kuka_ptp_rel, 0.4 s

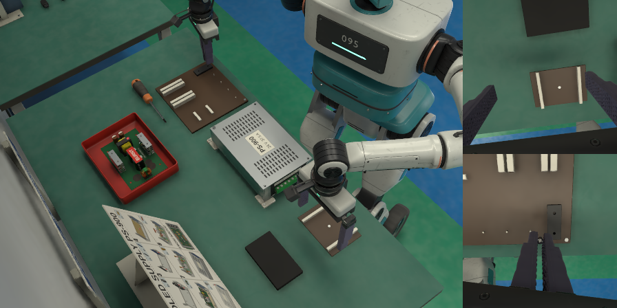R joints 72 118 -76 135 -86 82 -138, 218 -452 76, 1 0 -100, -42 -91 0, 8. L joints 111 34 -104 83 -73 91 -147, 518 191 168, 0 0 -100, -26 -97 0, 128. Torso joints 302. Base. Camera 1035 475 1267, -40 -43 -81, -65 75 -8

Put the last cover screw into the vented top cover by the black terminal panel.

R: PTP_REL {A1 -0.73, A2 -18.74, A3 9.05, A4 3.50, A5 1.07, A6 8.38, A7 3.39}
R: GRIP(0.3)
L: PTP_REL {A1 0.06, A2 0.11, A3 0.01, A4 0.18, A5 0.00, A6 -0.01, A7 0.07}
